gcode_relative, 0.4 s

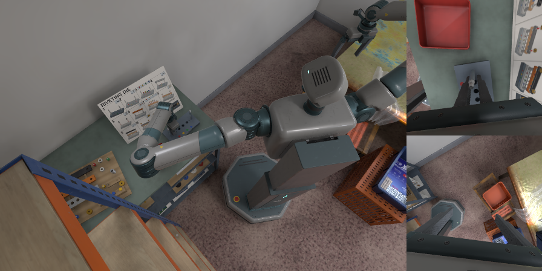R 452 -414 314, 0 0 -100, 0 -100 0, 128. L 278 584 45, -1 0 -100, 83 56 0, 18. Base. Camera -330 455 1253, 42 -4 -91, -15 -99 -3

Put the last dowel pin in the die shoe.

T2 G91 G1 X-3.3 Y5.5 Z82.6 A0.1 B0.0 C-0.5 S18.5
